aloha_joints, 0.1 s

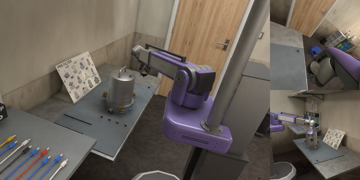R joints 51 83 115 -37 -80 90, 359 -563 925, 0 0 -100, -70 -71 0, 36, tips 14 20 122, 24 70 123, 6 71 123, -8 29 64, -17 31 57. Torso joints 706. Base. Camera 194 845 1555, 13 -86 -49, -96 -23 14
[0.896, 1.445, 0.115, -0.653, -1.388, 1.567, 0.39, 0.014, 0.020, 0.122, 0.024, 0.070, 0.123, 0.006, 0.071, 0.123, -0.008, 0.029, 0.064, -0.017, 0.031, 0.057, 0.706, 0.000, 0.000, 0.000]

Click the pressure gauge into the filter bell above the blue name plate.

[0.821, 1.505, 0.083, -0.638, -1.492, 1.587, 0.22, 0.017, 0.049, 0.112, 0.022, 0.053, 0.119, 0.006, 0.055, 0.118, -0.008, 0.029, 0.063, -0.017, 0.031, 0.057, 0.706, 0.000, 0.000, 0.000]
